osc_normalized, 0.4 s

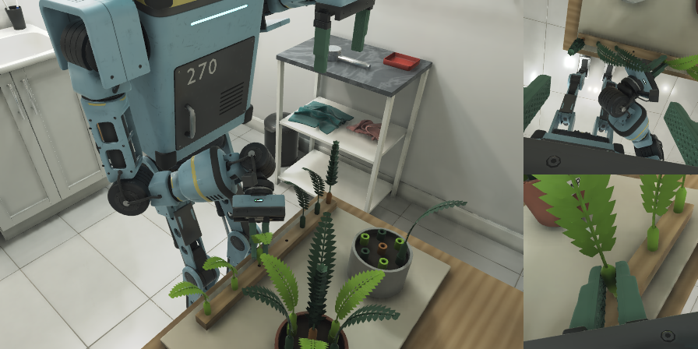R 399 -209 77, 58 -65 -49, -74 -67 1, 12. L 430 -28 457, 0 0 -100, 0 -100 0, 110. Base. Camera 770 -639 730, -51 60 -62, 76 65 0

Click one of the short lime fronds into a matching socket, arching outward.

[0.182, -0.043, 0.147, 0.004, 0.001, 0.316, 0.88, 0.000, 0.000, 0.000, 0.000, 0.000, 0.000, -1.00, 0.000, 0.000, 0.000]
